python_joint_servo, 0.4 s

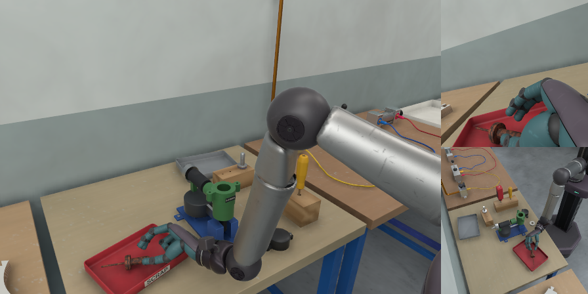R joints -6 71 -2 95 -1 -69 57, 697 99 897, 68 57 -45, 73 -57 38, 25, tips 15 27 125, 24 66 125, 6 67 126, -10 41 57, -22 41 52. Torso joints 749. Camera 234 522 1455, 48 -77 -42, -84 -53 2
arm.servo_j([-0.111, 1.243, -0.030, 1.666, -0.022, -1.208, 0.987])
arm.gripper.move(0.025)
arm.move_thumb(0.015, 0.027, 0.125)
arm.move_index(0.024, 0.066, 0.125)
arm.move_middle(0.006, 0.067, 0.126)
arm.move_ring(-0.010, 0.041, 0.057)
arm.move_little(-0.022, 0.041, 0.052)
torso.move(0.749)

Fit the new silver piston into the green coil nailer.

arm.servo_j([-0.117, 1.140, -0.052, 1.722, -0.054, -1.128, 0.970])
arm.gripper.move(0.032)
arm.move_thumb(0.015, 0.023, 0.125)
arm.move_index(0.024, 0.071, 0.125)
arm.move_middle(0.006, 0.070, 0.125)
arm.move_ring(-0.010, 0.041, 0.065)
arm.move_little(-0.022, 0.040, 0.058)
